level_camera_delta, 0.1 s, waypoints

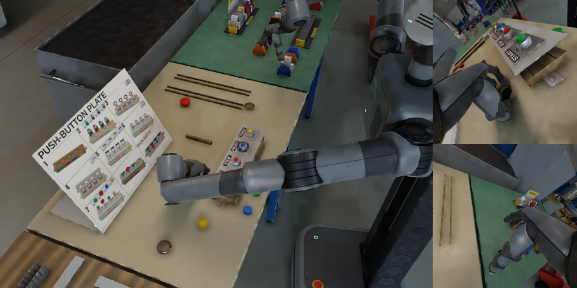R 213 839 1362, 0 100 0, -45 0 89, 96, tips 17 -13 122, 29 106 123, 6 107 125, -18 107 121. L -65 989 800, 1 100 0, -41 1 -91, 20, tips 17 -21 107, 26 -70 109, 6 -44 71, -13 -40 62. Base. Camera 991, 0 71 71, 100 0 0

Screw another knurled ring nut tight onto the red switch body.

R500500499500500500500 L500500500500501500486t501495499i499506498m500500497r500500497 B500500500
